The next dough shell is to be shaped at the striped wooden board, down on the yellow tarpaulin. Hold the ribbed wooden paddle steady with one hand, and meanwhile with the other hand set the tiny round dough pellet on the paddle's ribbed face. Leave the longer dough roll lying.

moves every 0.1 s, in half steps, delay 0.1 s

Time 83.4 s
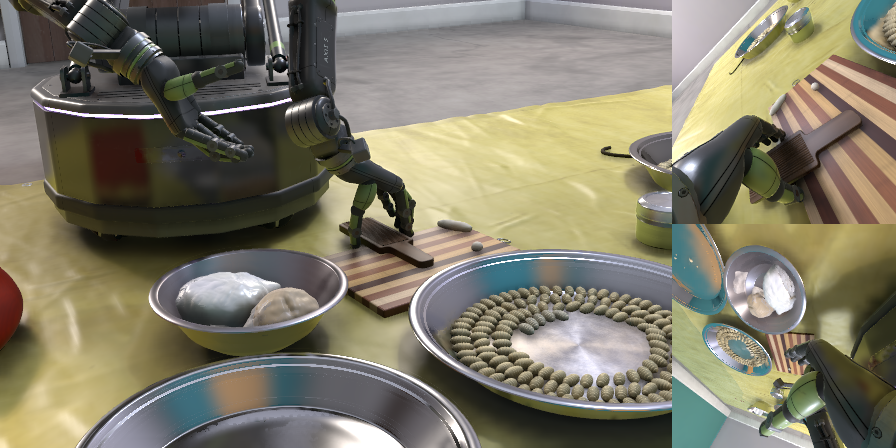C520 R466554516598500478500600500096t515488623i521606624m504606625r487607622l472604602e372508583 L512614553500600499413500450081t513501625i520404627m503405625r487403621l472404606e489504582

hold
hold
L497506504t503497500i501494499m501506501r500506500l500505502
L497504504i501492498
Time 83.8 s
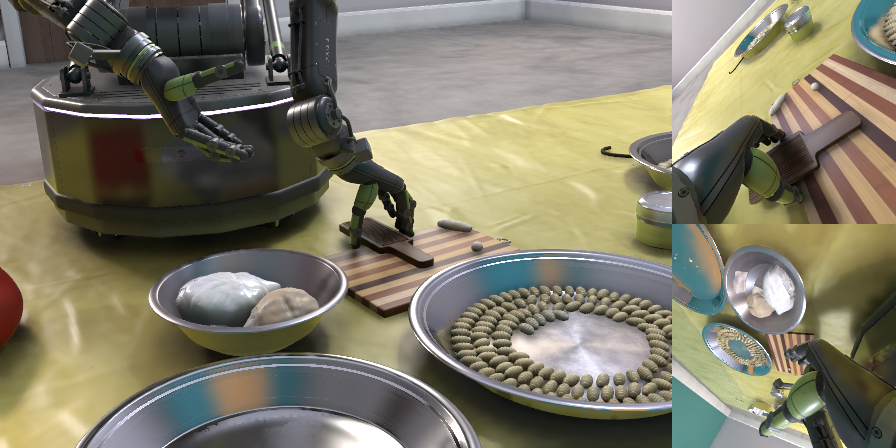C520 R466554516598500478500600500096t515488623i521606624m504606625r487607622l472604602e373508583 L512614552500600499413499450081t513501625i520404627m503405625r487403621l472404607e489504582

Lt502497500m501505500r500506500l500505502
L501504502t501496500m500505500r500506500l500505501
L501504502502500499500t501495500m500505500r500506500l500504500
Lm500505500r500506500l500504500
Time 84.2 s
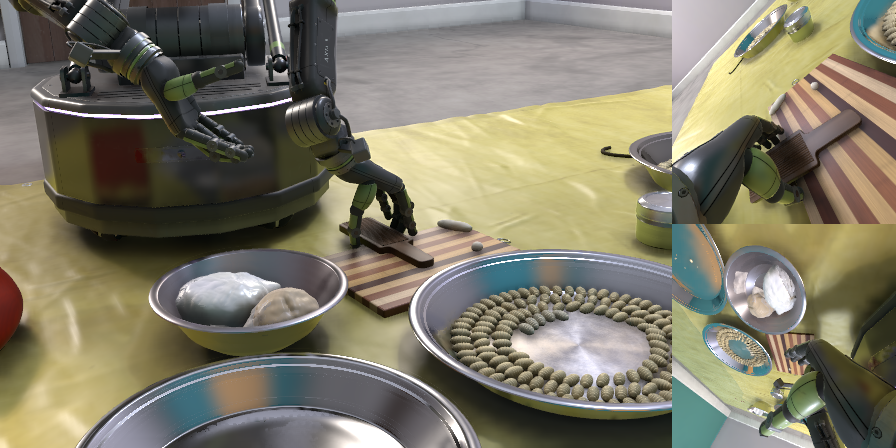C520 R466554516598500478500600500096t515488623i521606624m504606625r487607622l472604602e372508583 L512614552500600499413499451080t514500624i521396625m504412626r487411621l472412609e489504583

L501504502t501494500m500505500r500505500l500504500
Lt501494500m500505499r500505500l500505500
Lt501493501m500505500r500505500l500505500
Lt501493501m500505500r500505500l500504500
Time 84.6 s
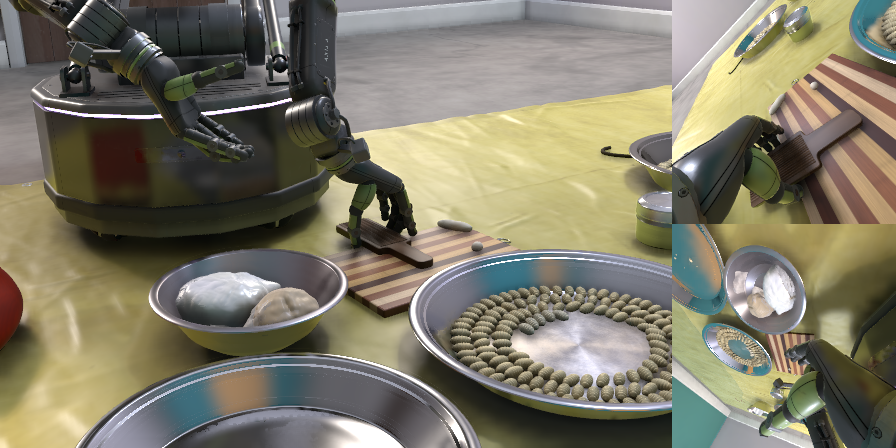C520 R466554516598500478500600500096t515488623i521606624m504606625r487607622l472604602e372508583 L512614552500600499413499451075t514497624i521396625m504418625r487418621l472418609e489504583

Lm500505500r500505500l500505500
Lt501498500m500501500r500497500l500501501
Lt501491500i500504501m500501499r500492500l500490500
Lt501485500i500507502m500502499
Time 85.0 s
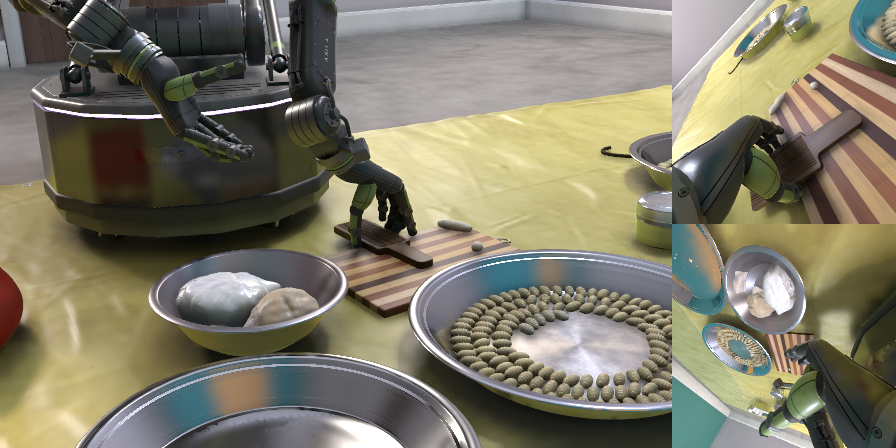C520 R466554516598500478500600500096t515488623i521606624m504606625r487607622l472604602e372508583 L512614552499600499413499451073t514497624i521396625m504420626r487420621l472421610e489504583

L501502502
Lt501485499i500505501m500505499r500501500l501500499
Lt500488500m501509499
L501502502m501511498
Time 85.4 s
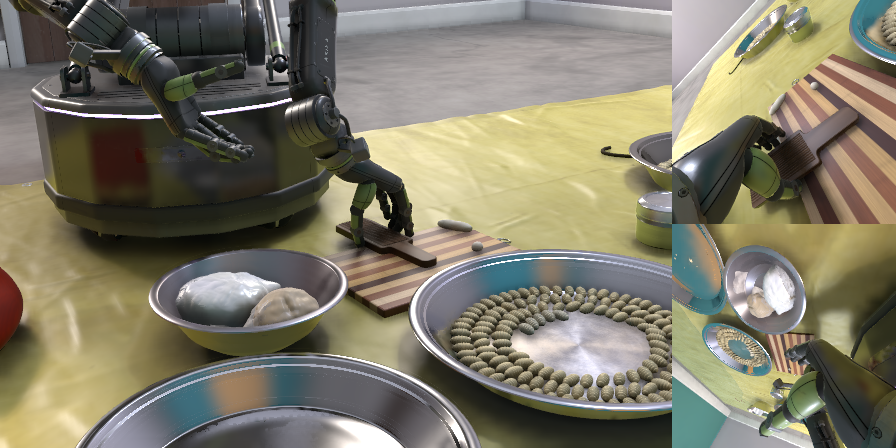C520 R466554516598500478500600500096t515488623i521606624m504606625r487607622l472604602e372508583 L512614552500600499413499451065t515491624i521403627m503417625r487414621l473413609e489504583

Lt499489499m501512498r500502500l500501500
Lt499490499i500502500m500511498
hold
hold
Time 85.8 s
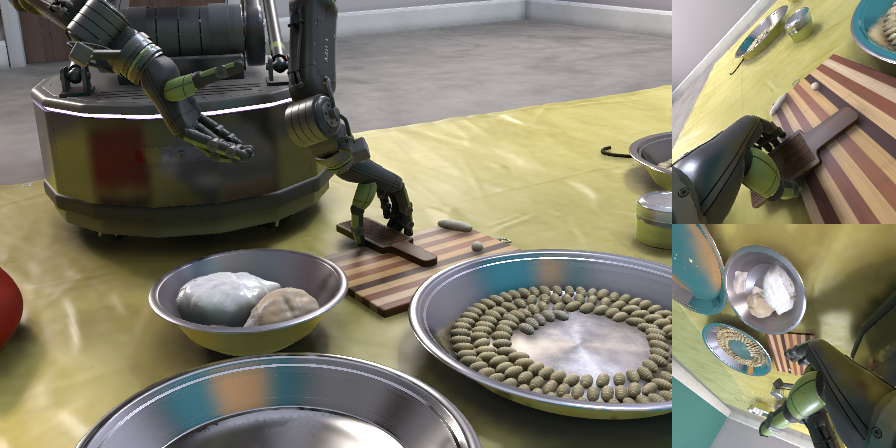C520 R466554516598500478500600500096t515488623i521606624m504606625r487607622l472604602e372508583 L512613553500600500413500451064t515491624i521406627m504418626r487417621l473414609e489504584

hold
L499504498
L499506498
hold
hold
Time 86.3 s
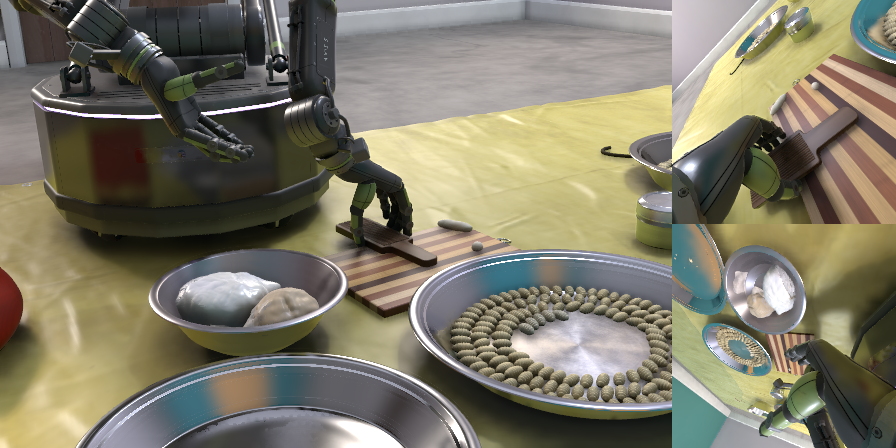C520 R466554516598500478500600500096t515488623i521606624m504606625r487607622l472604602e372508583 L512614553500600500413500451064t515491624i521406627m503418626r487417621l473414609e489504583

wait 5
Lt498490499m501511498
hold
hold
L499502498t498488500i500501501
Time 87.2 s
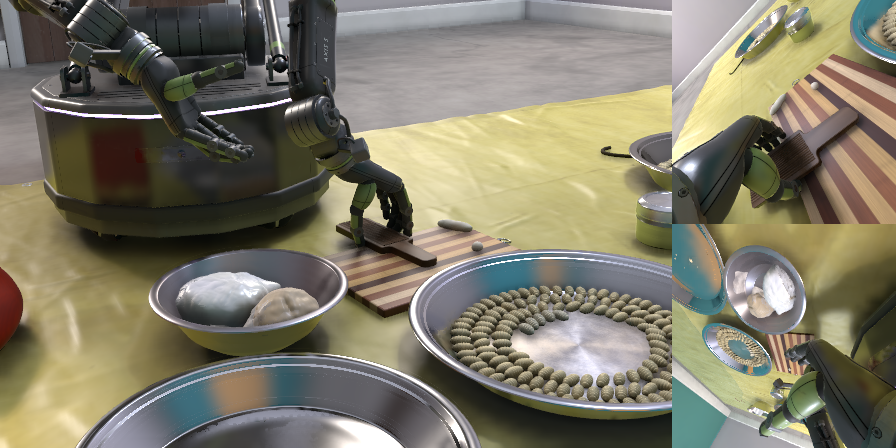C520 R466554516598500478500600500096t515488623i521606624m504606625r487607622l472604602e372508583 L512614553500600500413500451064t515491624i521406627m504418626r487417621l473414609e489504583

L500500500t498487499i500502500m501512498r500502500l500501500
hold
Lt499487499
hold
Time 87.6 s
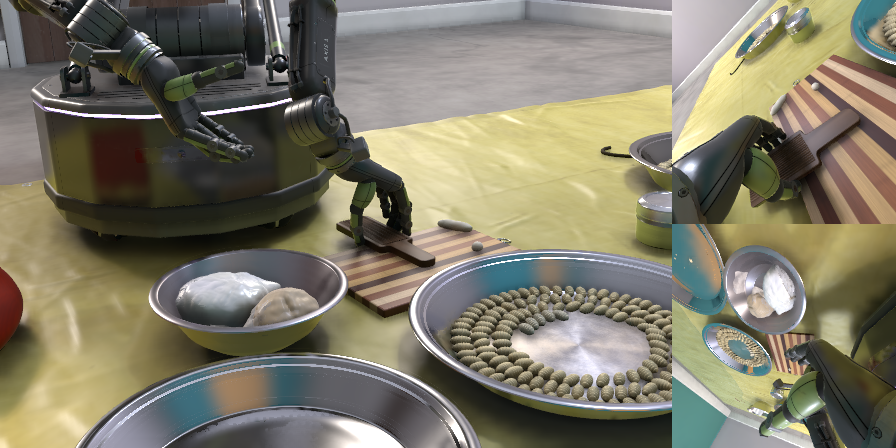C520 R466554516598500478500600500096t515488623i521606624m504606625r487607622l472604602e372508583 L512613553500600500413500450063t514491624i521408627m504418626r487417621l473415609e489505584

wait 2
L499500498
L499496498
L500494500
L500494500
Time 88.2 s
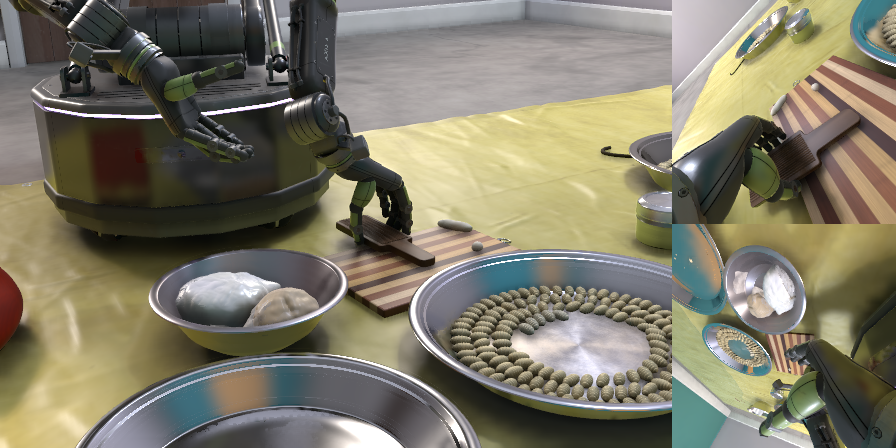C520 R466554516598500478500600500096t515488623i521606624m504606625r487607622l472604602e372508583 L512612553500600500413500450063t514491624i521408627m504418626r487417622l473415609e489505586

hold
hold
L501502497
hold
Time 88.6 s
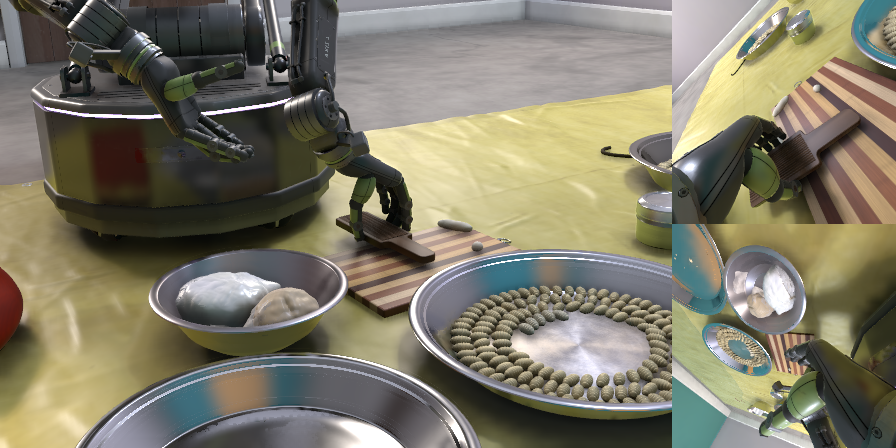C520 R466554516598500478500600500096t515488623i521606624m504606625r487607622l472604602e372508583 L512611553500600500413500450063t514491624i521408627m504418626r487417622l473415609e490506588

Rt500505501i500495501m500494500r500494500l500496502 Lt500485499i500501500
Rt500512501i500488501m500488500r500488500l500491505 L502496499t501484499m500513498
Ri500486501m500488500r500488500 L503486496
Rt500513500i500488500m500488500r500488500l500494503 L504470495500506500500t500484499
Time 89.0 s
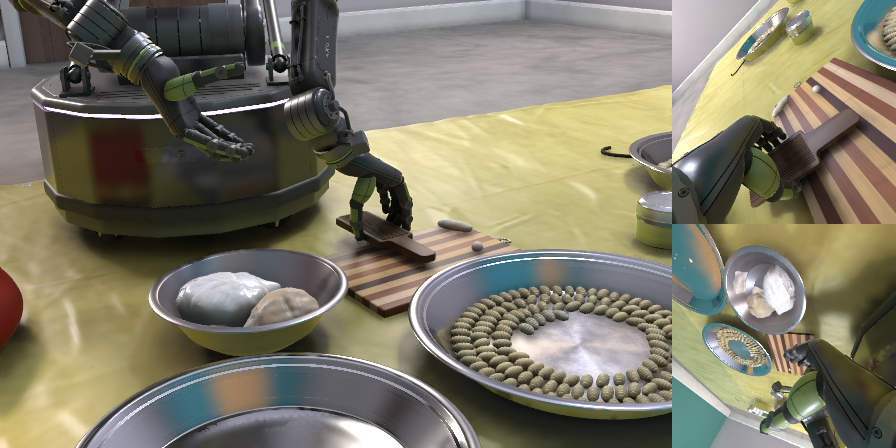C520 R466554516598500478500600500092t515493624i521600625m504601625r488601622l472600604e372508583 L512611552500600500413500451062t514491624i521409627m504418626r487417622l473415609e490506589

Rt500512500i500489500m500488500r500488500l501492503 L506456495500514500500i500501500m501514497r500503500
Rt500513500i500489500m500488500r500488500l501490502 L505446493502522499500
Rt500503500i500499500m500499500r500494500 L502438487500528500500
Rt500508500i500497500m500499500r500495500l500493500 L495438482500532500500m500515497r501500500e532500553
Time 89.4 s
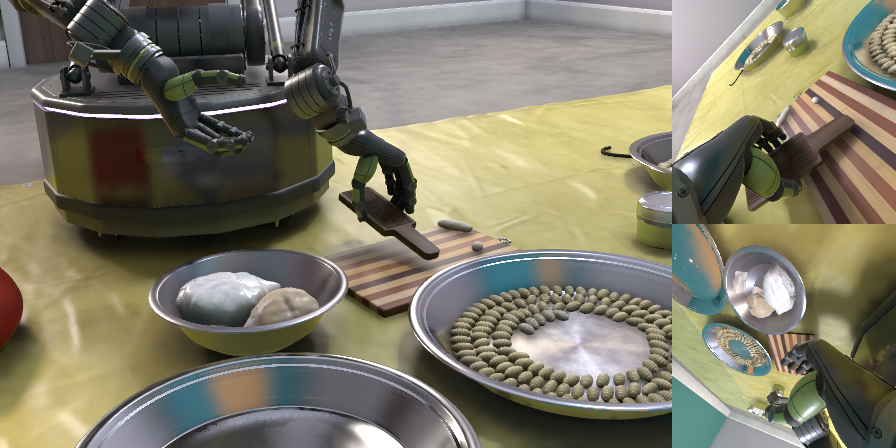C520 R466554516598500478500600500061t515509624i521584626m504585625r488585622l473590609e372508583 L513601551500600500409500459061t515490624i520410627m504417626r487419622l473415609e494508601

Rt500501500i500499500m500499500r500497500l500496500 L492442480500534500500
R502504499t500507500i500494500m500495500 L489446479500534500500
R506506499t500501500i500497500 L486448478500534500500
R512510498t500505500i500498500m500499500 L484448474500534500500
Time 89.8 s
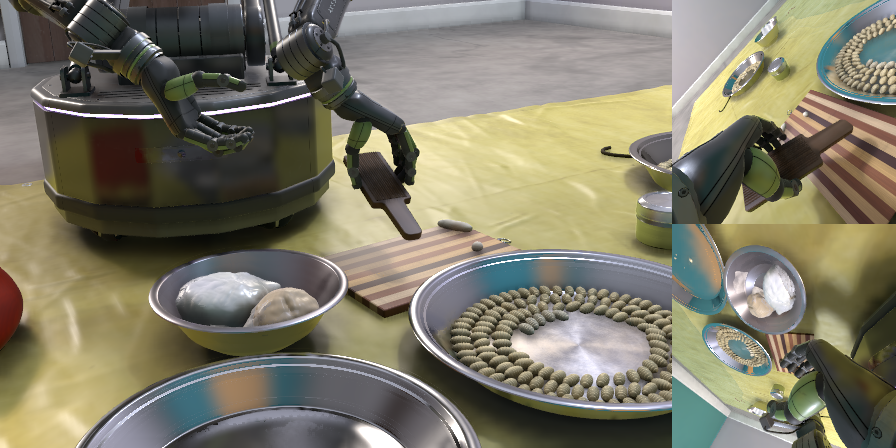C520 R466554516598500478500600500053t515514624i521581626m504583625r488580622l473582609e373508583 L512588547500600500401500483061t515490624i520410627m503418626r488418622l473415609e500507611

R518514495t501511498i500494499m500497499 L482448473500534500500t498484499r499501500
R524518494t500499500i500500499m500498500 L478446471500534500500
R528520492i500501500 L473444469500534500500e527492500
R529522491 L462440470500528500500e518496491
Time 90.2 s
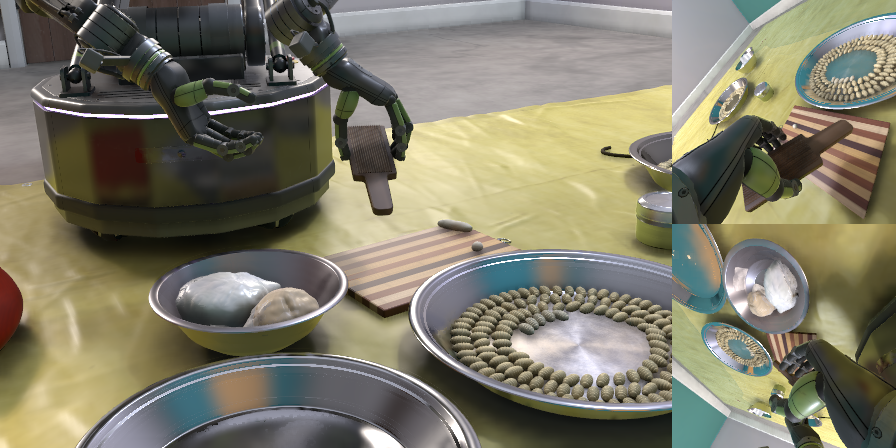C520 R470556515598500478500600500041t516522624i521576625m504580625r488580622l473582609e376508582 L508575541500600500400500509061t515490625i520410627m503418626r488418622l473415609e505506614

R530522493 L456438471500518500500e501500484
R526518493 L454448477500508500500e485504481
R520514494 L460462485e482506482
R512512496e506496486 L470478491
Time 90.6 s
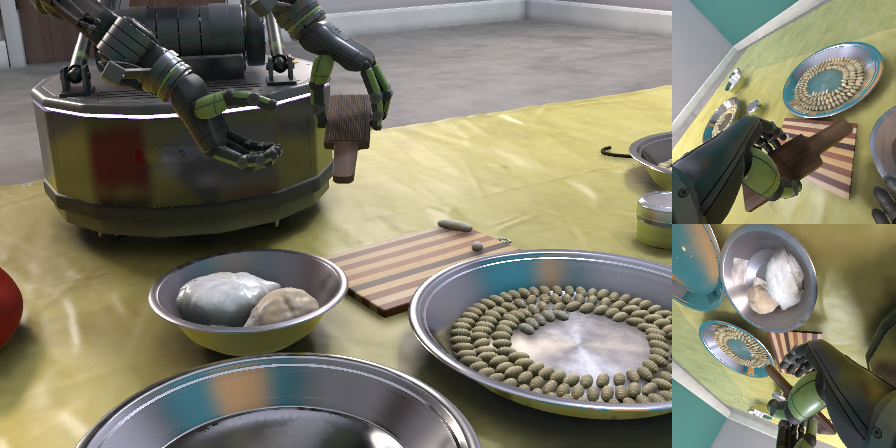C520 R476560514598500478500600500049t515515624i521579625m504579625r488580622l473582609e383507578 L499562535500600500403500524061t514490625i520410627m503418626r487418622l473415609e506506611

R507508496e497496486 L480488492
L491496496
R500504500 L497500499
hold
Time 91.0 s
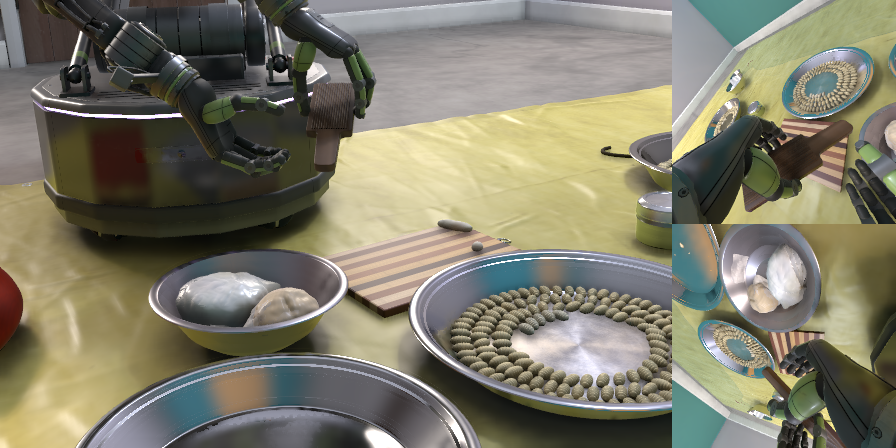C520 R478561513598500478500600500049t515515624i521579625m504579625r488580622l473582609e384506575 L494558534500600500403500524061t514490625i520410627m503418626r487418622l473415609e503507609

hold
hold
Re485496485
Re474492468
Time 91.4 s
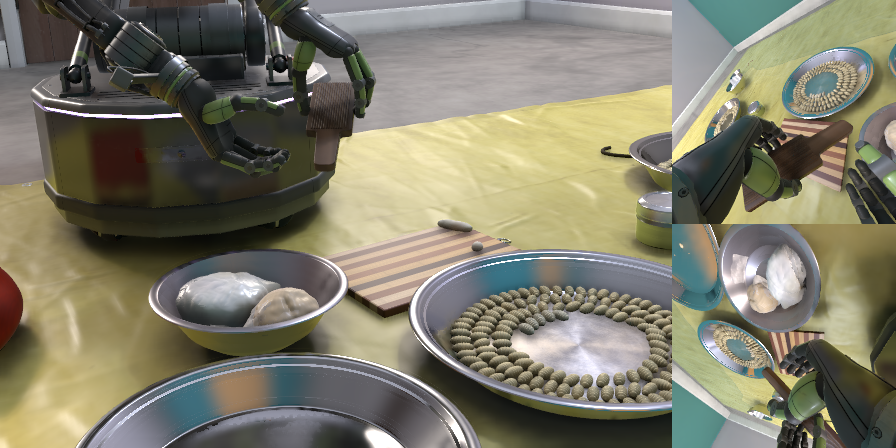C520 R478561513598500478500600500049t515515624i521579625m504579625r488580622l473582609e384506576 L494558534500600500403500524061t514490625i520410627m503418626r487418622l473415609e503507609

R499502498e471490461 Lt498484498m501515497
R499502498e472490460
Re476486458
Re480484458
